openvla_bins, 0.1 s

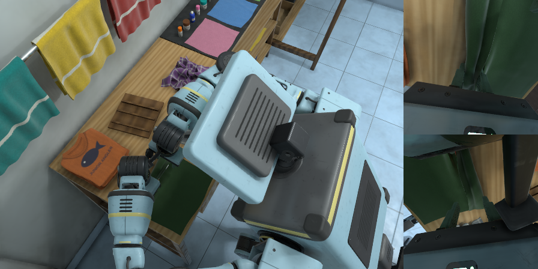R -120 87 1031, -13 39 91, -86 -50 9, 53. L -187 193 1031, 2 47 88, 87 43 -25, 26. Base. Camera 1811, -2 -48 -88

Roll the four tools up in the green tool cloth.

126 128 129 121 137 124 129 128 128 128 128 128 128 51 128 128 128
